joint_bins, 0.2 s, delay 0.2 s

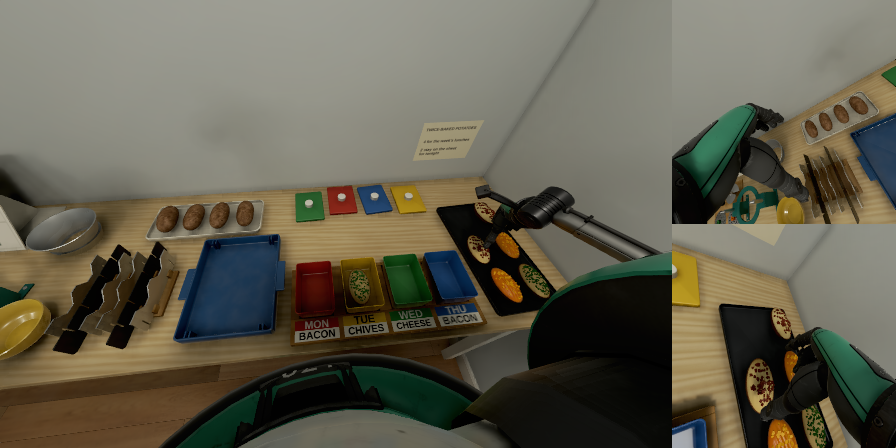R joints -39 65 23 112 30 -63 69, 364 -523 111, 0 0 -100, 69 -73 0, 64, tips 15 -7 124, 15 100 125, 6 43 74, -10 41 66, -21 39 60. L joints 64 73 -23 103 76 -98 20, 445 400 484, -1 0 -100, -100 0 1, 96, tips 15 12 123, 21 -106 124, 4 -106 125, -13 -107 122, -28 -104 102. Torso joints 404. Base. Head -12 50. Camera 80 -16 609, 62 -13 -77, -21 -98 0

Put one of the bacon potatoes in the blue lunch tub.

133 127 119 124 124 131 130 171 128 128 128 128 128 128 128 128 128 128 128 128 128 128 128 128 128 128 128 128 128 128 255 128 128 128 128 128 128 128 128 128 128 128 128 128 128 128 128 128 128 128 128 128
